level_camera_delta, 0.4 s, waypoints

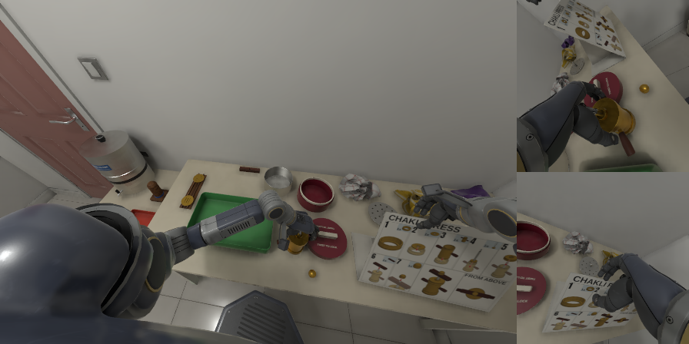R 456 448 222, -1 100 0, 53 0 85, 36, tips 15 21 124, 24 72 125, 6 72 125, -10 40 66, -21 39 59. L 152 648 245, 0 100 0, -100 0 -2, 84, tips 15 3 124, 23 -96 126, 6 -96 126, -10 -39 65, -21 -39 59. Base. Head 20 49. Camera 761, 0 75 66, 100 0 0

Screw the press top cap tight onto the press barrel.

R500500500500498499500t500501500i500500500m500500500r500500500l500500500 L500500500501410501501t499500500i500500500m500500500r500500501l501500500 B500500500 E498499
